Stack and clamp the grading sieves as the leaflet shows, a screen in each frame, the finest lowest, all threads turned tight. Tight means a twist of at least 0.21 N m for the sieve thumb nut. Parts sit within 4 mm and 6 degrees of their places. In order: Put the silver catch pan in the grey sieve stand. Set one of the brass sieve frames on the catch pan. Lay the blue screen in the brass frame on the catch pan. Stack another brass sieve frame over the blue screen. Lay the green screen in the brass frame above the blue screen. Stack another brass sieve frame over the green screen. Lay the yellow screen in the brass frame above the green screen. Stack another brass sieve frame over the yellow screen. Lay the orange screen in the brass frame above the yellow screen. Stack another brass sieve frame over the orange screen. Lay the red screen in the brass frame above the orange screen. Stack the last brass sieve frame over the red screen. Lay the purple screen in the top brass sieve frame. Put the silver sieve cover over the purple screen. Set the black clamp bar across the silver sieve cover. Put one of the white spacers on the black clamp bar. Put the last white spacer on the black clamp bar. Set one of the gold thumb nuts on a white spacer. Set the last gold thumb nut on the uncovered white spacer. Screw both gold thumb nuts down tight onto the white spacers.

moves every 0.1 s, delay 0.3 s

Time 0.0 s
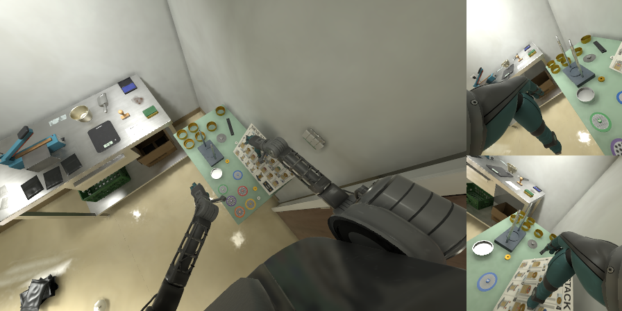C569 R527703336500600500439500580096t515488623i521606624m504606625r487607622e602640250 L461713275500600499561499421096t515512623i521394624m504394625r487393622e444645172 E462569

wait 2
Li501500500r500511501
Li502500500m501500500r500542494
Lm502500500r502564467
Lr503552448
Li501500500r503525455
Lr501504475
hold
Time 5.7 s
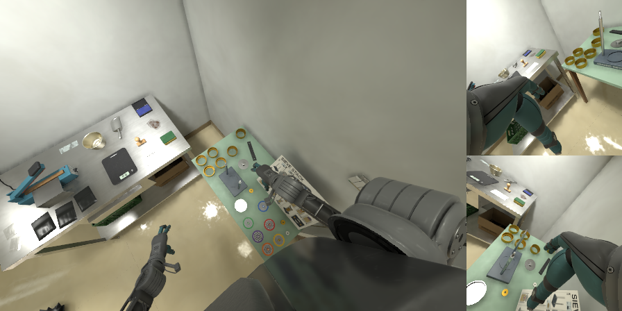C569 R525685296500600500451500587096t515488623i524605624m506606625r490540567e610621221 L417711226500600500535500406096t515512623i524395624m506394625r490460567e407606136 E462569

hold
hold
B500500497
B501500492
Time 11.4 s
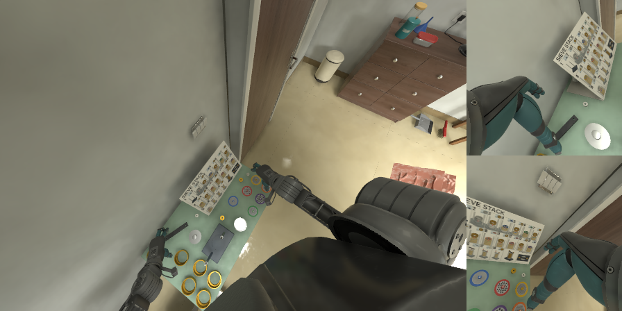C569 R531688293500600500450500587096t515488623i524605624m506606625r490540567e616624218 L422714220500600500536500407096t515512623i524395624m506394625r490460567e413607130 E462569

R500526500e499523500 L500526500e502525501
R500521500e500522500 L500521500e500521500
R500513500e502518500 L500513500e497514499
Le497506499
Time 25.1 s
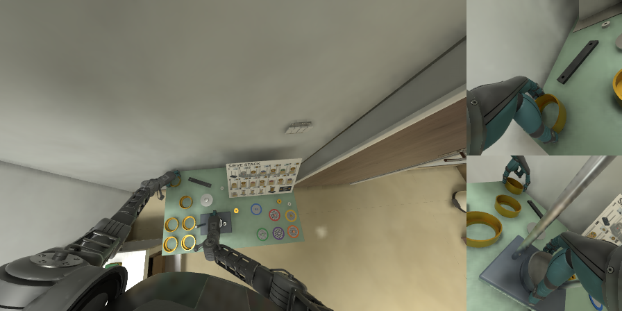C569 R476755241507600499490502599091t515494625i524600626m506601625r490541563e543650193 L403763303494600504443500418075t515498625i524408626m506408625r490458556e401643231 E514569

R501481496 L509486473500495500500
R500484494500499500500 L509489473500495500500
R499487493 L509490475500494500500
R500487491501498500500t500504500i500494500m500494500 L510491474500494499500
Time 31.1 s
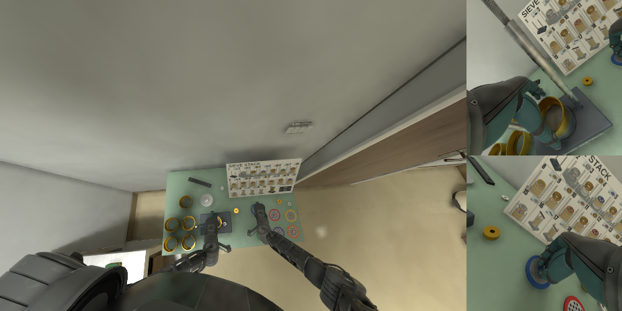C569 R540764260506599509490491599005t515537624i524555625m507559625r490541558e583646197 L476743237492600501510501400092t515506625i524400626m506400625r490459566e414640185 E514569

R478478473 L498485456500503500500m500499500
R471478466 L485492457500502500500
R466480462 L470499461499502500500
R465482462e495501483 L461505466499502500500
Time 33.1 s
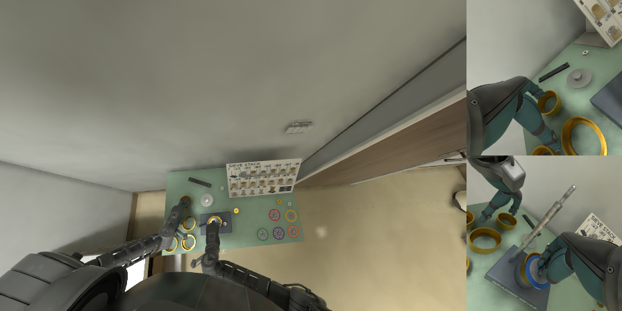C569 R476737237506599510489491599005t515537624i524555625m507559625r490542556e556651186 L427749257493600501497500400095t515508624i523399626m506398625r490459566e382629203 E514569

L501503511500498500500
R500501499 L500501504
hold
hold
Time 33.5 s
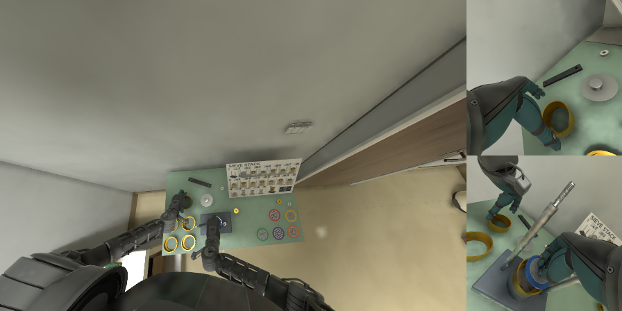C569 R477737240506599509490491599005t515537624i524555625m507559625r490542556e555651187 L426752268493600500501500400095t515508624i523399626m506398625r490459566e384632209 E514569

R499507499501500501500 L501508499
R498514499 L501516499
R498516499501500501500 L501521499
R498513500 L500521499t500494500i500503500m500506500
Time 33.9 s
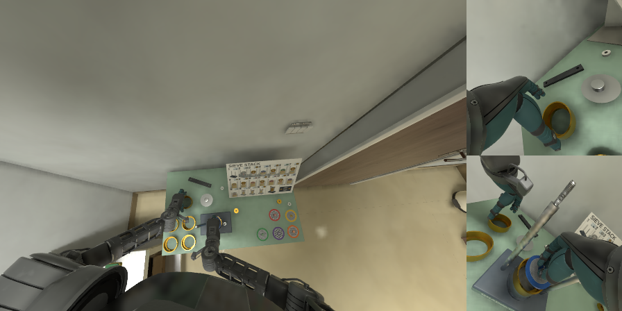C569 R476738240506599510490491599005t515537624i524555625m507559625r490542556e555651187 L426752268493600500501500400095t515508624i523399626m506398625r490459566e385633209 E514569

R499513499 L500520500t500488500i500509500m500512500
R500513500 L500516500t500488500i500509499m500512500
R500514501 L499509500t500496500i501509499m500505500
R500514500 Lt500497501i500498500m500501500
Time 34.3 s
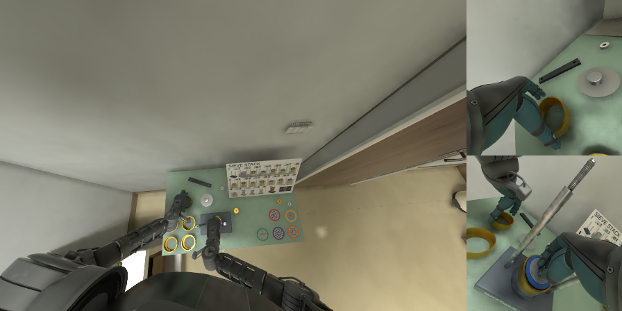C569 R476744240505599511490490599005t515537624i524555625m507559625r490542556e552651188 L426760268493600500501500400089t515505625i523401626m506401625r490459566e390637209 E514569

R499509500 L500501499t500488501i500500501m500504500r500500498
Lt501478500i499504501m500508499r500500497
R501502500t502513495m499493496r500501499 Lt501478499i499508501m500510499
Rt503515494i498494498m499492496 Li499509501m500512499r500500497
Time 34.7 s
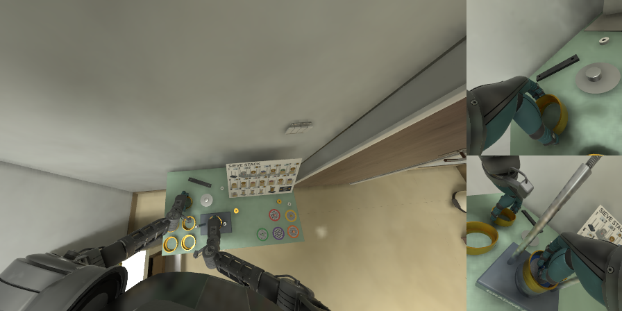C569 R476749240505599511490490599005t515538624i524555625m507559625r490542556e548651189 L426763268493600500501500400078t515499625i524406626m506407625r490459566e393639210 E514569

R501501500t503517493i498493497m499491495 Li500510501m500513499r500500497
R501495500m500491496
R501487500i498492497 Lr500500497
R501480500
R501478500t502514495i499493498m500492497e514501496
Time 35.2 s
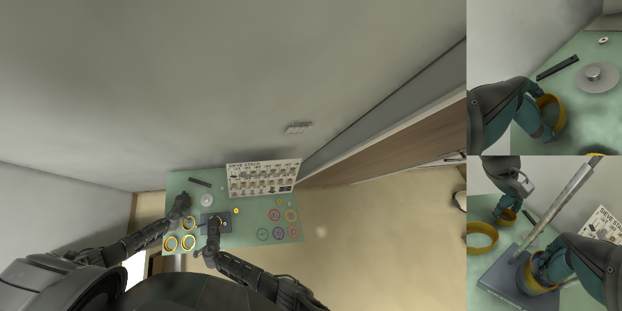C569 R476749240505599511490490599004t515538623i524555625m506559624r490543555e548651189 L426763268493600500501500400075t516497625i524406626m506407625r490459561e393639210 E514569

R501480500t501511496i499495498m500493497e512501498 Lr500499497
R500484500
R500491499m499493497
Lr500499499
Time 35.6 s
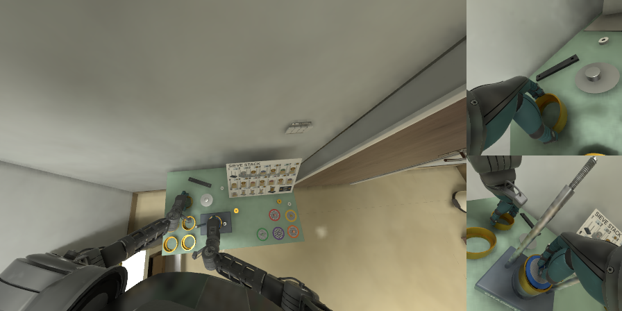C569 R476741240505599511490490599004t515538623i524555625m506559625r490543555e554651187 L426763268493600500501500400075t516497625i524406626m506407625r490459559e393639210 E514569

hold
hold
R500506501499500501500
R500512501
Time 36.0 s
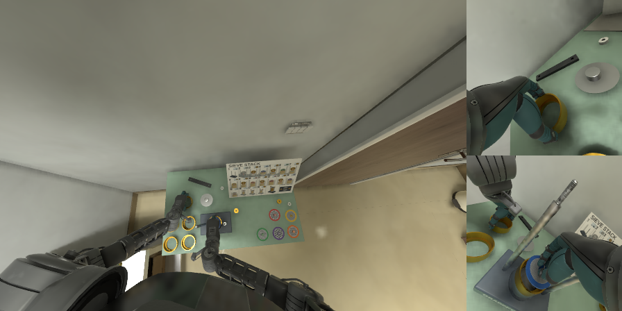C569 R476738239505599511490490599004t515538623i524556625m506559625r490543555e555651187 L426763268493600500501500400075t516497625i524406626m506407625r490458556e393639210 E514569

R500514501
R499512500
R500512500
R500513500
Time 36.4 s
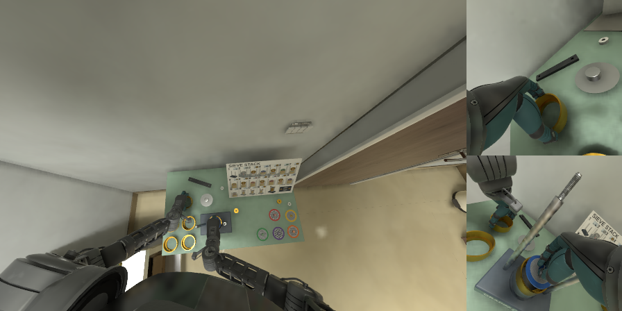C569 R476741240504599510490491599004t515538623i524556625m506559625r490543555e553651188 L426763268493600500501500400075t516497625i524406626m506407625r490457556e393639210 E514569

R500514500
R500513500
R501509500
hold
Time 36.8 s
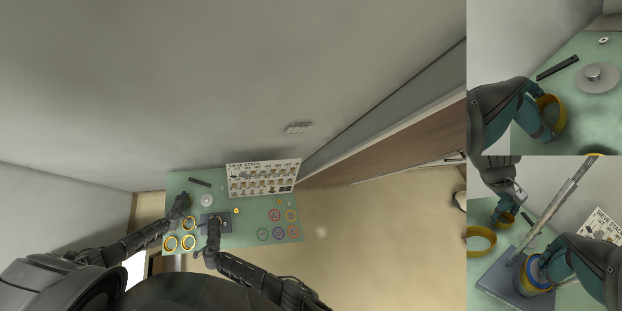C569 R476746240504599510490491599004t515538623i524556625m506559625r490543555e550651189 L426763268493600500501500400075t516497625i524406626m506407625r490457556e393639210 E514569

R500501500t501512496m500493497
Rt501514495i499494498m500492497
Rt501511496i499495498m500493497
Rt500504499i500498499m500498499
Rt500499500i500501500m500501500
Rt500497500i500504500m500503500
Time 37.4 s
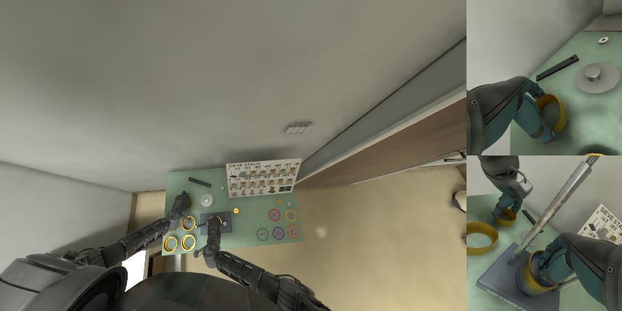C569 R476749240504599510490490599004t515538623i524555625m506559625r490543555e549651189 L426763268493600500501500400075t516497625i524406626m506407625r490457556e393639210 E514569

Rt500496500i500504500m500504500
hold
Ri500502500m500501500
Rt500497500m500499500
Rt500496501
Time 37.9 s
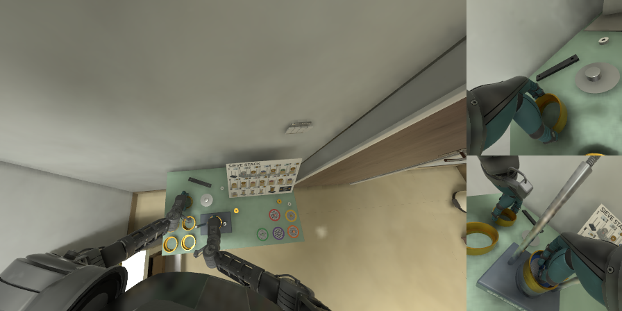C569 R476749240504599510490491599010t515536623i524559625m506563625r490543555e549651190 L426763268493600500501500400075t516497625i524406626m506407625r490457556e393639210 E514569

hold
R500499500 L500499500
R501491500t500496501 L500492500
R501481499 L500483498
R499473496t500499500i500502500r500499503 L500476489500501500500
R498471491t500497500i500505500m500504500r500497506e516500491 L501474477500503500500e476480489
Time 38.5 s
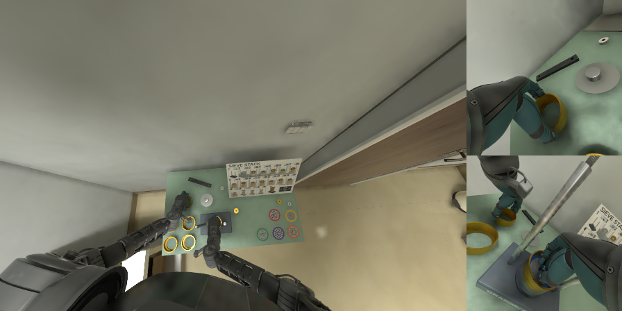C569 R476748240504599510490491599014t515532624i524560625m506562625r490543555e550651189 L426762268493600500501500400075t516497625i524406626m506407625r490457556e392638210 E514569

R498475480r500498508 L501474463500504500500
R500482470t500497501i500504501r500498506 L503475455500504500500
R509491465500500499500r500500505 L509478449500503500500
R522499467 L515483447
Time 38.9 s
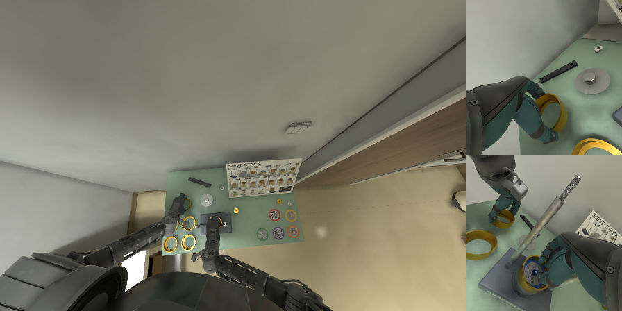C569 R476738237504599510490491599019t514530624i524563625m506564625r490541559e554651186 L426753262493600500499500400075t516497625i524406626m506407625r490457556e386633207 E514569

R538507475500501499500 L521487449e501491477
R547513479500502499500 L524490449i498509500r500499500
R551515486e537492494 L526492450500498500500
R552516491500501500500e537491498 L528494450
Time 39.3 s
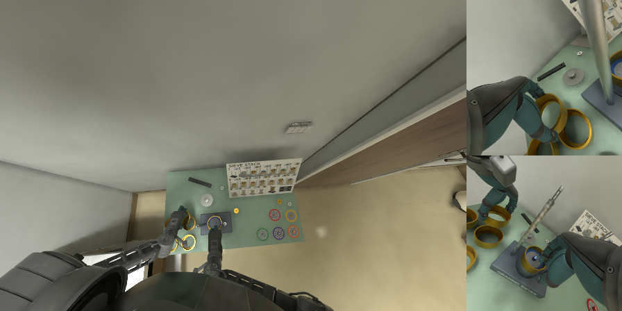C569 R484736223505599510491491599024t514528625i524566626m506566625r490540566e565649177 L432744239493600501495500400075t516497625i524406626m506407625r490457556e381625195 E514569

R553517496500501500500e535491500 L533494453499497500500
R553517500e532490501 L536493459
R553517504500501499500e530490502 L543492469500498500500
R553516506e528489503 L549491481500498500500
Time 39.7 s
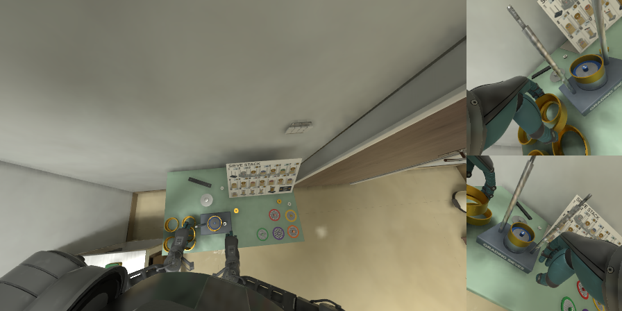C569 R505742219505599509492491599024t514528625i524566626m506566625r490540566e579646175 L443741219493600500498500400075t516497625i523407625m506407625r490456556e387624185 E514569

R553516507e527489504 L552491499
R553515507501499500500e526488505 L551491514500499500500
R550513507e524488505 L544492531500498500500
R546510507500498500500 L535492540500497499500
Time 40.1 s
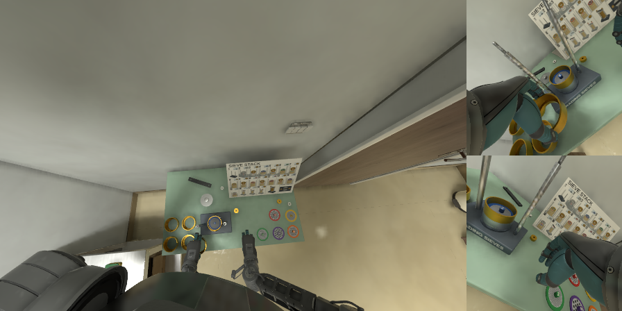C569 R526749221506599509493491599024t514528625i524566626m506566625r490540566e591641177 L463737211493600500501500400075t516497625i523407625m506408625r490456556e398628178 E514569

R536508505 L520493547500496499500
R525505504500499500500 L508494547500495500500
R511503501 L499496539500495500500
L497498527
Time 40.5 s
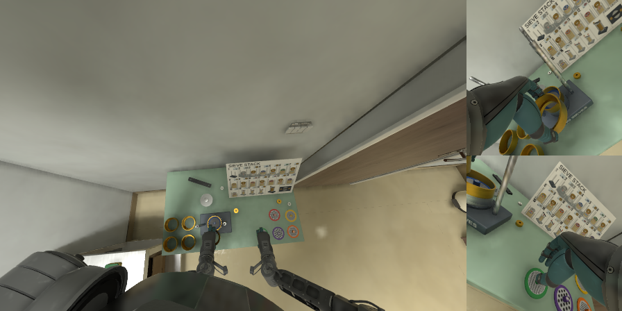C569 R544753223506599509491491599024t514528625i524566626m506566625r490540566e598638178 L476735223493600500504500400075t516497625i523407625m506408625r490456556e407633178 E514569

L497499513500498500500t499479499i500508501
R499500500
hold
L500500500
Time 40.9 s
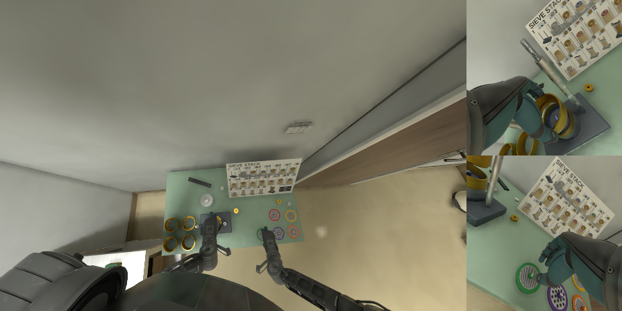C569 R548754224506599509491491599024t514528625i524566626m506566625r490540566e601636179 L477733237493600499509500400075t516497625i523407625m506408625r490456556e410637182 E514569

R500501500 L499501500
R500507499 L499508500501500501500
R500515499 L498515500
R500520499 L499517500t501480500
R500521499t501507500i500493500m501496501 L499514501
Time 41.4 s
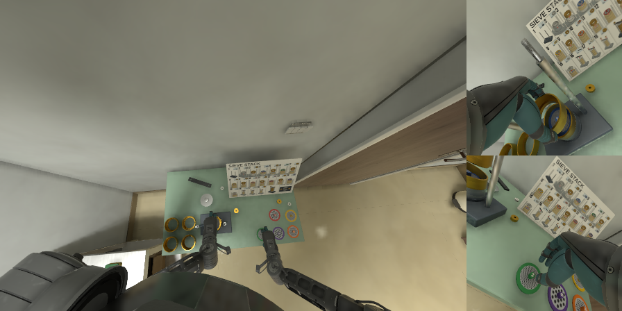C569 R548754224506599509491491599024t514528625i524566626m506566625r490540566e600637179 L476734238493600499510500401075t514497624i524407626m506407625r490456556e411637183 E514569

R500519499 L500511500
R500516499t500507499i500493499m500496500 L500509500
R500509500t500506500i500493500m500494500 L500506500
Rt500505500i500494500m500494500
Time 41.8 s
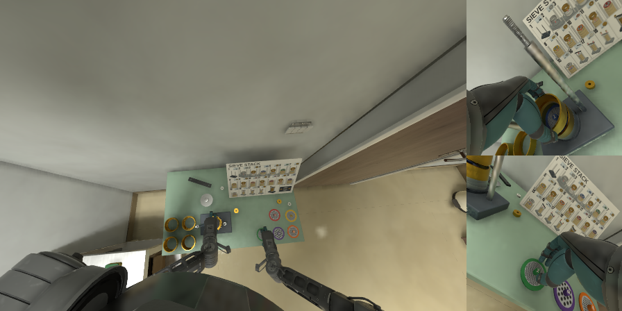C569 R548762223506599509491491599018t515531625i524563626m506565625r490540566e594640180 L476740238492600500510501401075t515497625i524407626m506407625r490456556e413639184 E514569

Ri500494500
Rt501504499i499497499m500497499 Lt502479500i499508501
Rt501512496i498495498m499494497r500500498 L500501499500500501500t502484500i499506501m500509500
Rt502519492i498492496m499491495r500500497 Lt500495500i500502500m500503500
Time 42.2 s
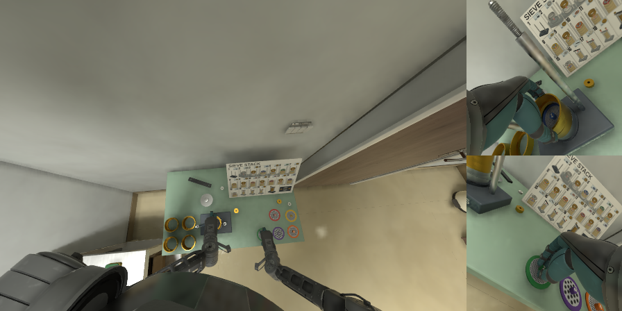C569 R548765223506599509491491599007t515536625i524556626m507560626r490540566e592642181 L476742238492600500510501400075t514497625i524407626m506407625r490456556e414640185 E514569

Rt502518493 Lt500501500i500499500m500499500
Rt501513495i499494497m500493496r500500497 L499501500t500503500i500497500m500497500
Rm500492496r500500497 Lt500505500i500496500m500495500
Lt500508500i500495500m500493500r500502504
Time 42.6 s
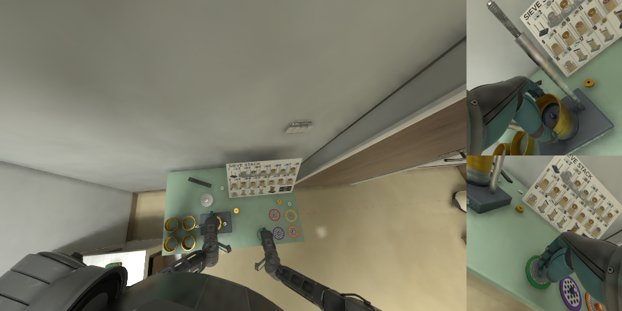C569 R548765223506599509491491599004t515538625i524554626m506559626r490541564e592642181 L476742238491600500510501400076t515497625i523406626m506407625r490456556e414640185 E514569

Ri498496499r500500497 Lm500495500r500503506
Lr500503507
Lr500501506
Rr500501498 Lr500500504
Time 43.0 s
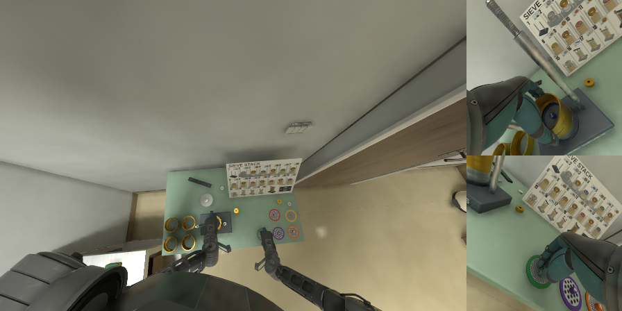C569 R548765223506599509491491599003t515538624i524553624m506560625r490541560e592642181 L476742238491600500510501400090t514505625i524401626m506401625r490458558e414640185 E514569

L500498500
L500489500r500500501
Rr500501499 L501480498r500500501
L503475491e490492491
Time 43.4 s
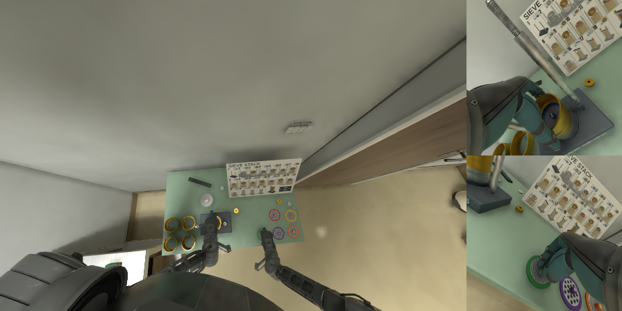C569 R548765223506599509491491599003t515538624i524554625m506560625r490541558e592642181 L476742238491600500510501400093t514507624i524400626m506399625r490460565e414640185 E514569

R500499500 L505476483500499500500t501501500i500499500m500499500
R500491500 L507479469500498499500
R498482500e514492498 L506484457500496499500i500499500
R489474498 L495493451500494500500
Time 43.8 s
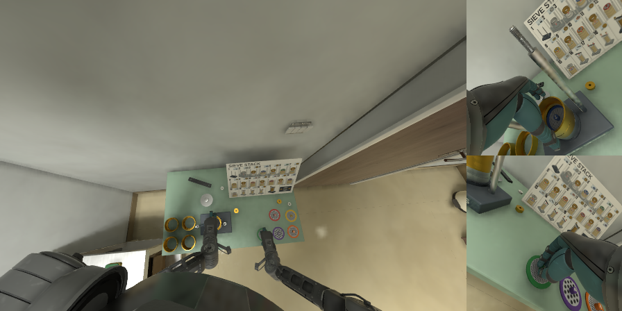C569 R548765223506599509491491599003t515538624i524554625m506560625r490542556e593642181 L477734236491600500510500401093t514507624i524400626m506399625r490460566e411637181 E514569

R477471498 L480502453500493500500
R463469496500501500500 L464511461500492500500
R455469495 L455516471500491500500
R450471496 L449519488500491500500
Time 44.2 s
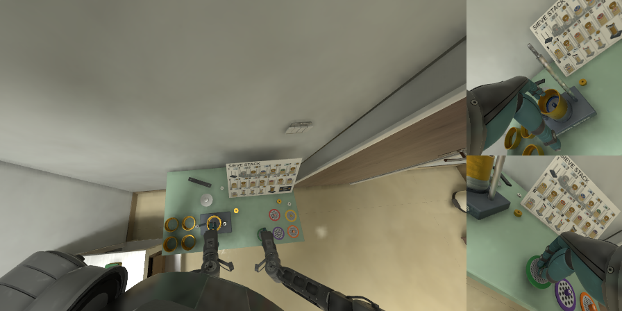C569 R546757223506599509491491599003t515538624i524554625m506560625r490542556e598638179 L477729219492600499517501401095t515508624i524398626m506399625r490460566e409630173 E514569

R448474496e481509497 L446519502500492500500
R446477496500499500500e477511499 L445518515500493500500
R445479496e473512499 L447516522500493500500
R445481497500498500500 L449516527500493500500
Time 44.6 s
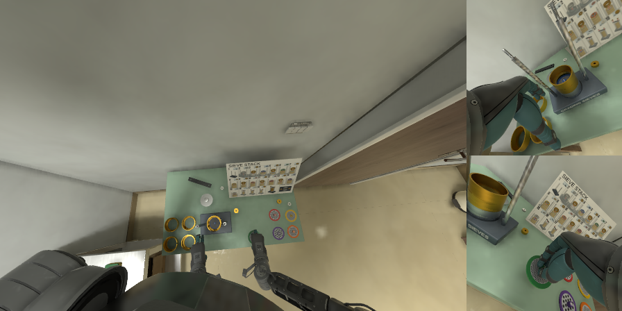C569 R530747221506599509492491599003t515538624i524554625m506560625r490542556e595639176 L461734209493600499527501404095t515508624i524398626m506399625r490460566e404626171 E514569

R445483499500498500500 L450515529500493500500e480499518
R445484503500498500500 L450515531500493500500e481500520
R444485507500498500500 L450515530500493500500
R448488515500498500500t500512496i499496499m499491496r500501499 L452515529500493500500
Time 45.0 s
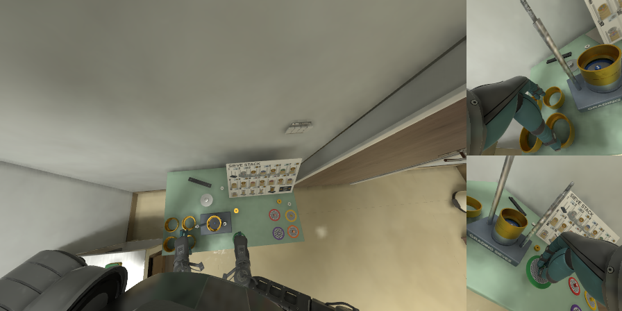C569 R508738219506599510490491599003t515538624i524554625m506560625r490542556e584644175 L439741216493600498536500407095t515508624i524398626m506399625r490460566e395625176 E514569

R454491523 L456514527500493500500
R468494533e470507520 L466511522500494500500
R481497539499502501500 L477508516500496500500
R495500536 L489504507
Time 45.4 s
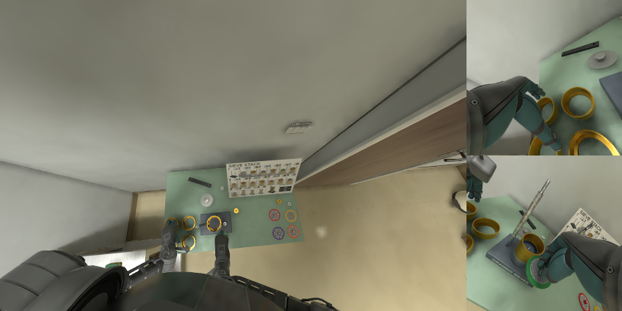C569 R483732223506599510487491599003t515538624i524554625m506560625r490543556e564650178 L417749229494600497547500412095t515508624i524398626m506399625r490460566e387625185 E514569

R500501526500502500500
R502501513
hold
hold
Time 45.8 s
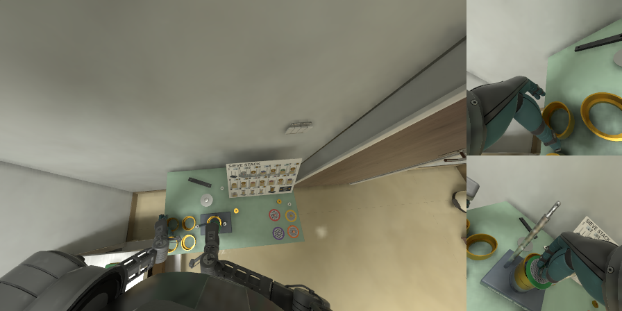C569 R476731237506599509489491599003t515538624i524553625m505560625r490543555e558651185 L408751235494600497551500414095t515508624i524398626m506399625r490460566e386626187 E514569

hold
R499506500501500503500 L501508500
R498512499502500505500 L501516500
R499514499502500505500 L502521500
